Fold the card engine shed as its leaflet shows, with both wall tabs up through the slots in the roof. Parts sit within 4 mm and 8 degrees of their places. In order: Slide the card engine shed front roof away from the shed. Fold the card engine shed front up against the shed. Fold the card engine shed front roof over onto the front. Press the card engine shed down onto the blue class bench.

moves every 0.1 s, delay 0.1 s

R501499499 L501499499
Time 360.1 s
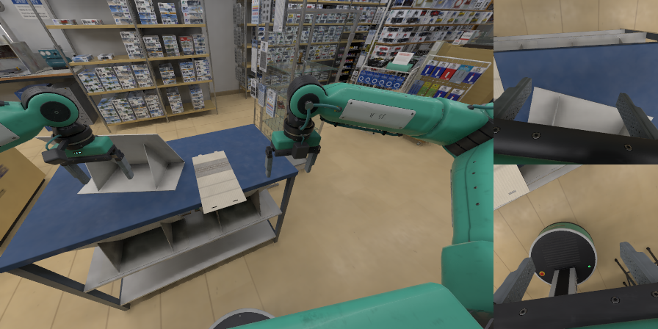C541 R531588336500600500599500516110e623546319 L401592334500600500401500485110e346550258

R499502501500500502500 L505500499499497499500
R498507503499501506492 L512503500498493497500
R496515507498502511500 L523506502496486494500
R494522510497503516495 L534509504494479491500
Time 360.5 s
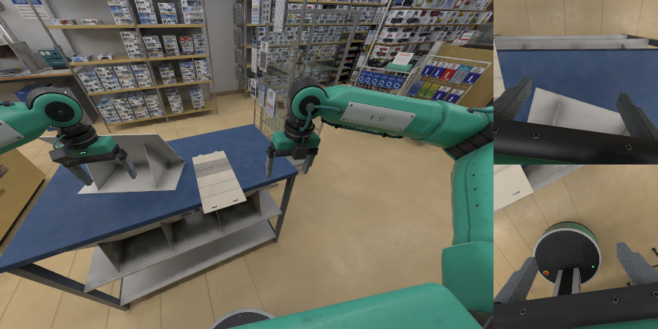C541 R530591338492600498599508514102e625549318 L406594334505600497403504474110e348551261

R492526512497503519500 L540511506493476489500
R491526513497503520495 L541512506493475488500
R490525513497503520500 L540512507493475488500e508506517
R490525512497504519495 L539512508493475488500e508507516
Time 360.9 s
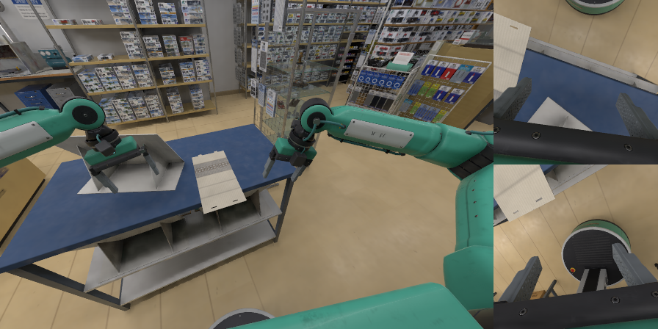C541 R526602343465593494593536509092e632561313 L422599337523597491420513441110e351554269

R490525512497504519500 L539512509493474488500e507508514
R490525512497503520495 L538514510493474488500e506511512
R490524513498503520500 L537514512493474488500e507513513
R490524512498503520494 L536516514493475488500e507515513
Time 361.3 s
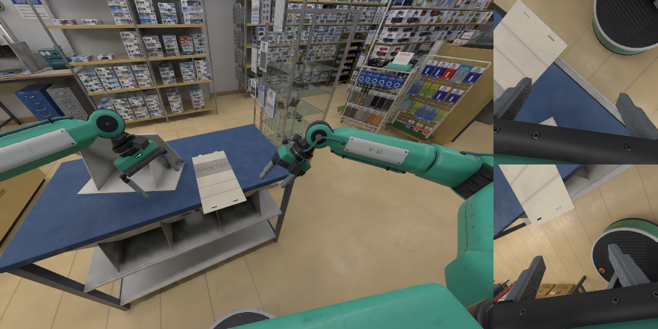C541 R522613349440580492580560503082e637571307 L438605341542591493451516414110e354558274

R489524512497504520500 L535516516494475488500e507513512
R489524512497504520495 L533518517494474488500e506513511
R489523511497503519500 L530519520493474488500
R488522511497503519495 L526519523493474488500
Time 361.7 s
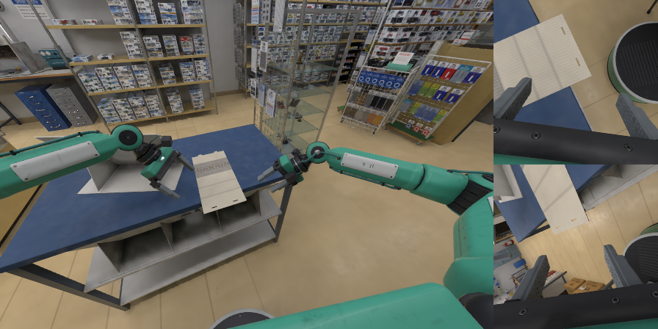C541 R517623354420559493560580496071e637582304 L453612349558582502488511401110e357563279

R487523511497504520500 L522521526494474488500
R487523510497504520495 L517523528494474488500
R486522509497503520500 L509524530494475488500
R485522509497503519496e478556489 L502524531494475488500
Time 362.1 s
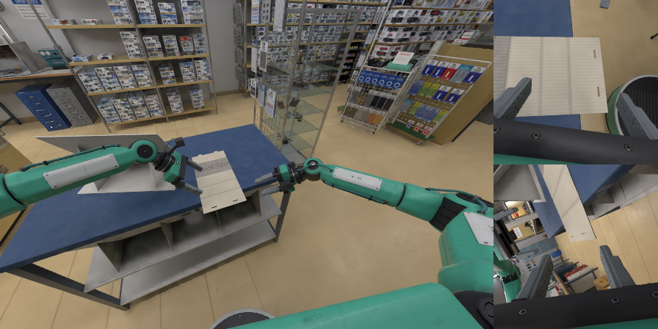C541 R512633359406533494534594489061e633599301 L460622360567572517526499403110e360570283

R485520508497503518500e474559485 L495521530494476489500
R485517505497503517500e469561481 L491518527495478491500
R488513503498502513500e469554480 L490513521496482493500
R491509501499502509500e474541483 L492509514497488495500
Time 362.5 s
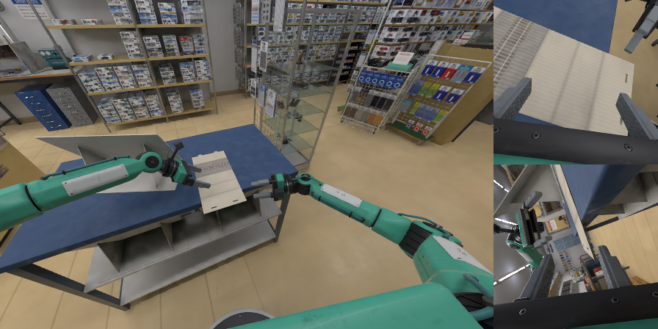C541 R506641362401510497511598484057e622623293 L458630372569565533553485417110e361575283

R495503501e483523490 L495504507499494497500
R498501500500501502497e492510497
R500499500500500501497e497502501
R500499499500500500500e498500502
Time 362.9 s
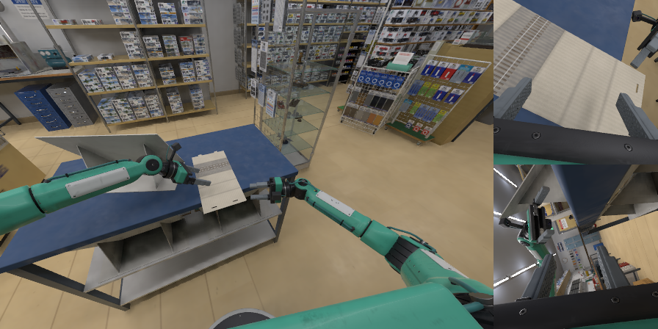C541 R505642362400506498506599484054e618629291 L457631374569563536557483420110e361577283

hold
hold
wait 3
R500498498 L501498498500499500500
hold
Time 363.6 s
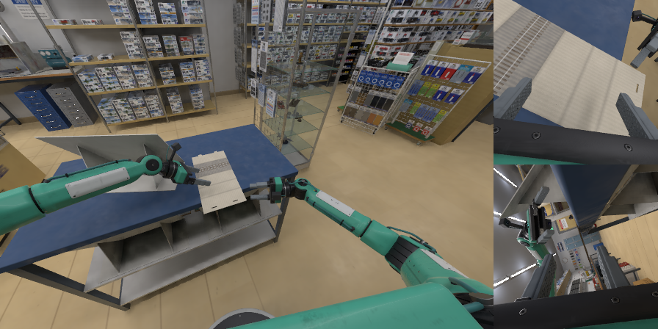C541 R505642362400506498506599484054e618629291 L457631374569563536557483420110e361576283

L500498499500500500500
hold
L500499499
R496500498500500500488
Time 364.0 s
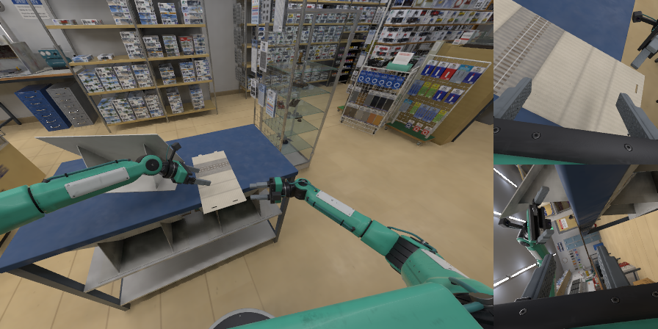C541 R505642362400506498506599484054e618629291 L457631374569563536558483420110e361576283

R482504494e484514499 L500499500
R469506490500500500490e472525495 L499500501
R465505488e469527493 L499501503
R471500489499500500490e476518496 L499501504
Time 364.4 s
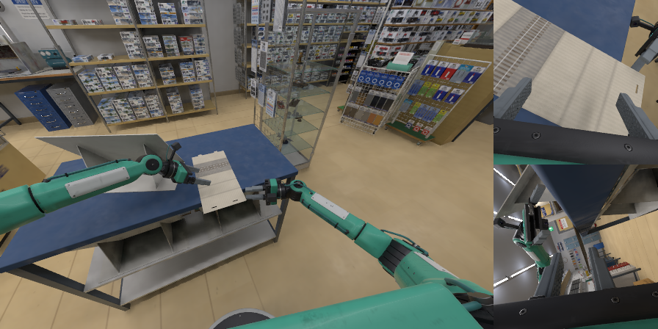C541 R496643359400506498506598484033e610636289 L457631374569563536558483420110e361577283

R483497493 L499502504
R494495497500500500478 L498502505
R499496499 L498502506
R502498498 L499502506
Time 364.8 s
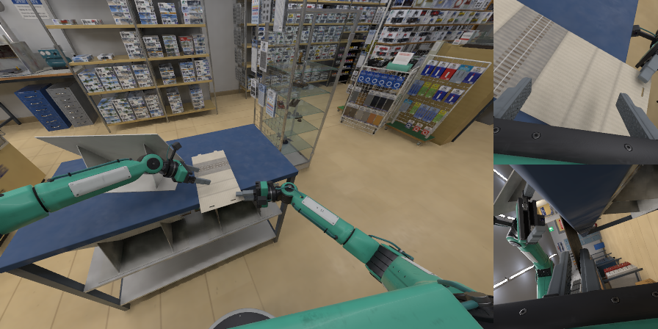C541 R490642357400506498506598483002e607638289 L456632377569563536558483420110e362578285

R508499494 L499502505
R516499490500499500500 L498502505
R526499484500498500500 L498502505
R534499478500497500500 L498502506
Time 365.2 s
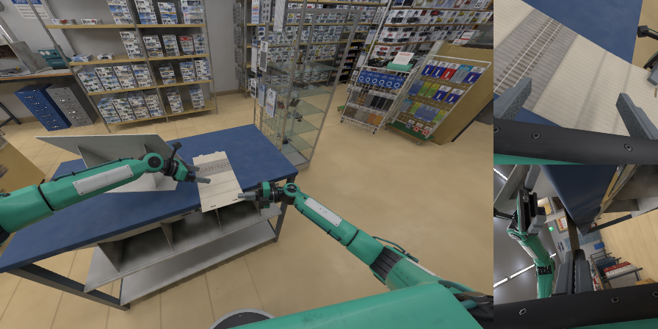C541 R494642355400506497506598483001e612637285 L455633380569563536558483420110e364579286

R538499477500497500500 L499501505
R537499477500497500500e520498473 L499501505
R534499478500497500500e517499474 L498502505
R529499480e513500476 L498502504
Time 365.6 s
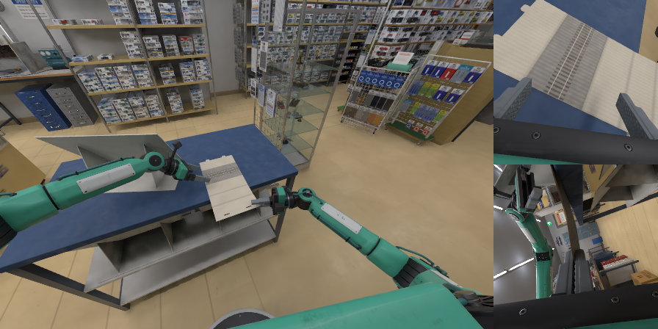C541 R509642345400506494507598484001e622635273 L454635382569563536558483420110e365581287

R522499486500498500500e507502482 L499501503
R514500491e502503489
R506500496e500502496
Re499501500
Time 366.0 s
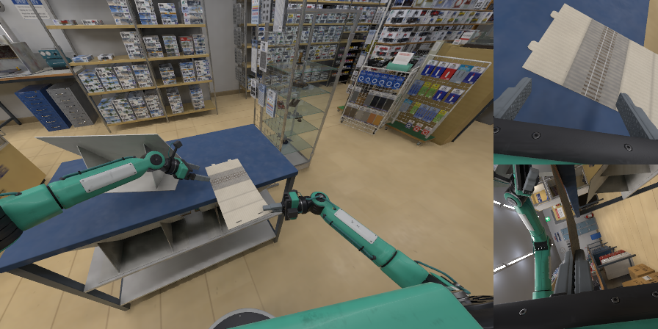C541 R518642340401505492507598484001e625636267 L454635384569563536558483420110e365581287

R500499499
hold
R500500498 L500499499500501500500
R501502496 L500500499501502499500
R502506494 L500502499501502498500
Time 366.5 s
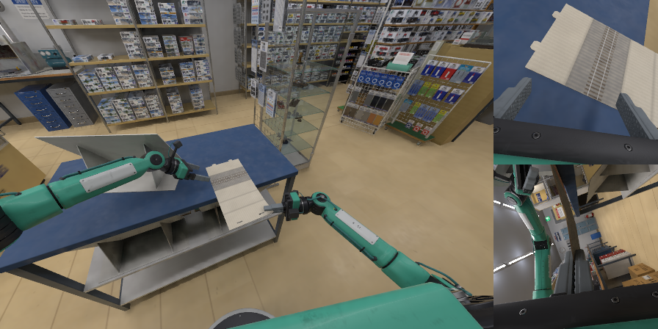C541 R518642340401505491507598484001e625636267 L454635384569563535557483420110e366582287

R502509496 L501504499502501498500
R500511499 L503504501502501497500
R499511501e492507500 L507505502502501497500e506508504
R499508501e491508499 L512504505502500497500
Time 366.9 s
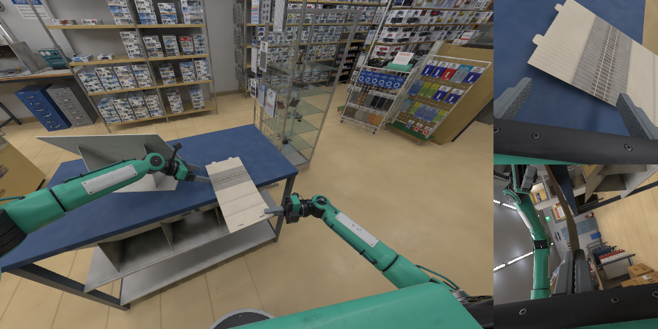C541 R518646339401505491507598484001e623638266 L455637384572560535555482418110e367585287

R499504500e493505499 L519502507502500498500
Re496502501 L522501508502500498500
R500499499 L518502507
R500497499e496504499 L512504505502499501495
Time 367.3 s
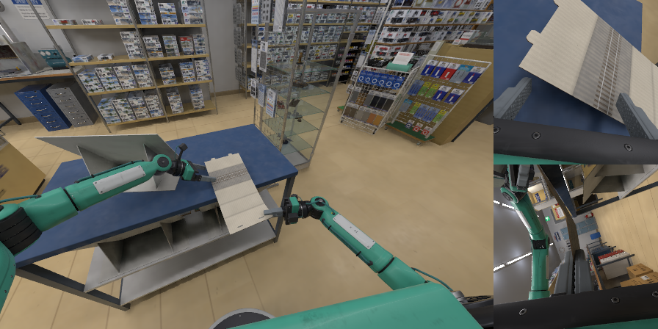C541 R518648340401505491507598484001e621639265 L463639387574556537554483418110e371588291

R500493498e497503499 L506504502505499504500
R500491497 L503504499507500505494
R501490497 L501504497508501505500
R500490498 L502504497508501505491
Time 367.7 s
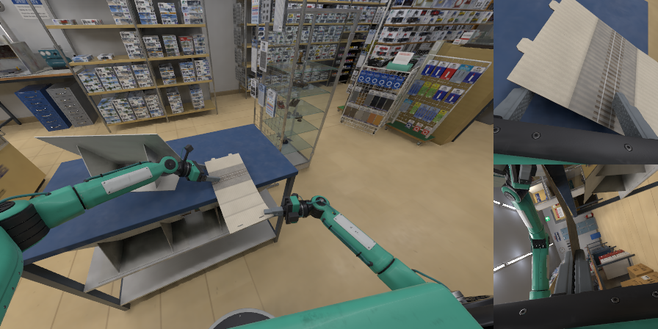C541 R518646339400505492507598484001e622639264 L465641388571557541555491417099e372587292

R500491499 L503506497506502504500
R500492499 L504506496503503502489
L505505495501503501500
L506502493501503501489
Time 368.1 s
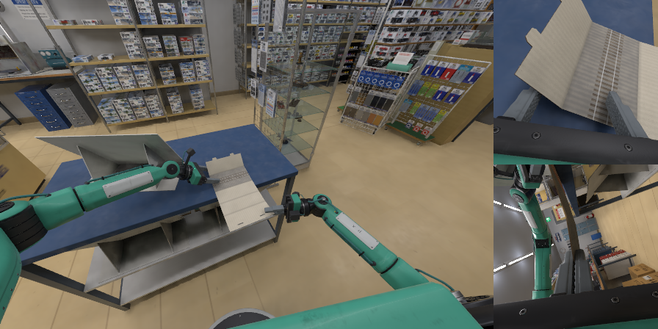C541 R519642339400505492507598484001e623638264 L466643388570557543553499415080e372587292

R499499499 L507502493500503501500
L506502493500503500493
L505502494
L503503495
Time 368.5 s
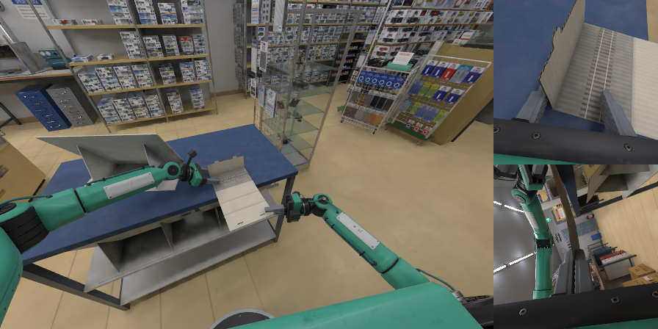C541 R519642339400505492507598484001e623638264 L468643385571557541550500413063e372588292

L502504496500501501500
L502505497
hold
L501505497500501501497
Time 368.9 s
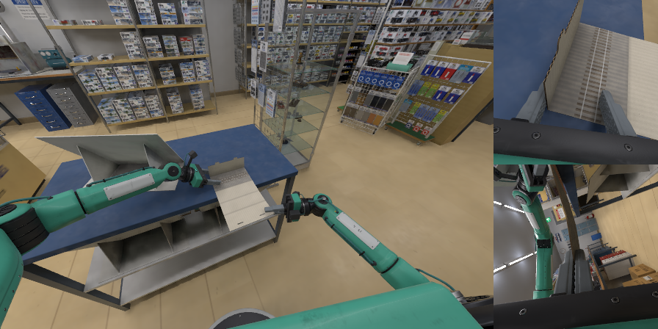C541 R519642339400505492506598484001e623638264 L468643385572557541550500413063e372589292

hold
R499499499
hold
hold
R499499499500499500514
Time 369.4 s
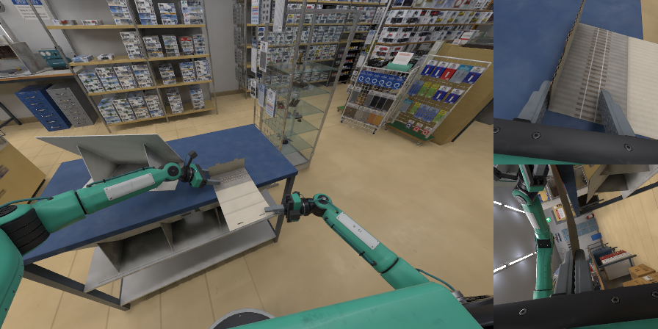C541 R519642339400505492506598484001e623638264 L468643385572557541549500413060e372589292

hold
hold
hold
R499499500500497500500
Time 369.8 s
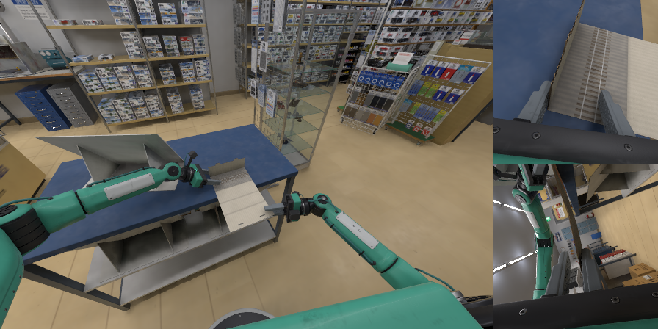C541 R518642339400505492507598484015e622639264 L468643385572556540549500413060e372589292

R496500501499487502500
R494500503499477504500
R493500504498471505500
R493500503498471504500
